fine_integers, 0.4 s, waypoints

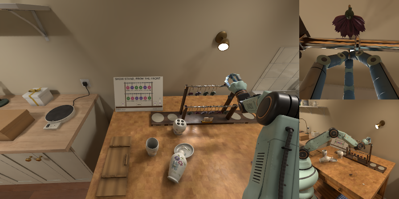R 734 -382 344, 97 -12 23, -2 86 51, 0, tips 0 -7 146, 7 4 146, -7 4 147. Base. Camera 55 207 684, 79 -3 -61, -4 -100 0
73371,-38170,34424,4455,12710,3678,0,0,-743,14605,729,420,14644,-714,379,14655,0,0,0

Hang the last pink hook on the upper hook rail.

70142,-38564,31575,4357,12746,3818,0,0,-525,14522,264,171,14355,-297,247,14496,13,-6,0
